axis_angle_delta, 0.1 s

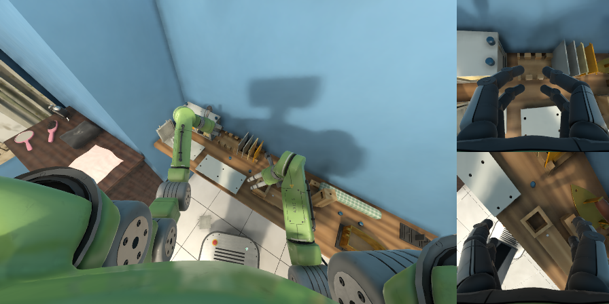R 411 -110 990, 22 13 -97, 50 -87 0, 126, tips 18 -74 147, 18 74 147, -18 74 147, -18 -74 147. L 647 168 1022, 50 -38 -78, -47 -87 12, 28, tips 18 22 146, 18 -22 147, -18 -22 147, -18 22 146. Base. Camera 102 11 1652, 54 9 -84, 17 -99 0

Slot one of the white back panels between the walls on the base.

right position: 0.0 0.0 0.0
left position: 0.0 0.0 0.0; gripper: 2.8; thumb: 0.0 0.0 0.0; index: 0.0 -0.1 0.0; middle: 0.0 0.0 0.0; ring: 0.0 0.1 0.0
base: 0.3 0.1 -0.2
